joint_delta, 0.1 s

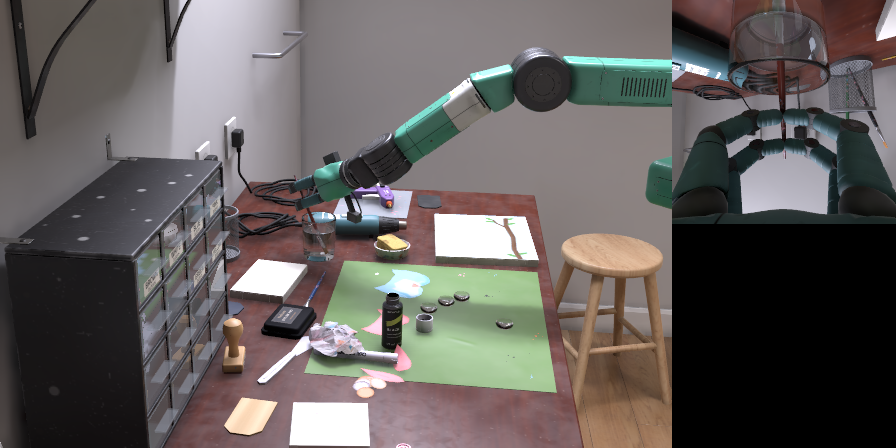R joints -49 81 46 -93 32 24, 702 537 119, 86 17 -49, -20 98 0, 0, tips 18 -9 130, 18 8 131, -18 7 130, -18 -8 130. Torso joints 830. Camera -722 1513 695, 75 -56 -35, -60 -80 0

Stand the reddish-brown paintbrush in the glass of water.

R500500500500500500500t500501499i500498499m500498499r500503498
